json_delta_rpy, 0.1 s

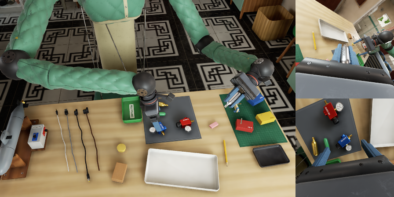R 791 58 91, 8 25 -97, 97 -23 3, 98. L 843 339 169, 44 -86 -28, -66 -51 55, 21. Camera 1373 -117 920, -64 15 -76, 24 97 -2

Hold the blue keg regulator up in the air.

{"right": {"position": {"x": 0.7, "y": -4.4, "z": -0.4}, "rotation": {"roll": -0.2, "pitch": 0.3, "yaw": 2.5}}, "left": {"position": {"x": -2.7, "y": -9.6, "z": 1.7}, "rotation": {"roll": -0.4, "pitch": -0.7, "yaw": -2.5}, "grip": 0.00}}
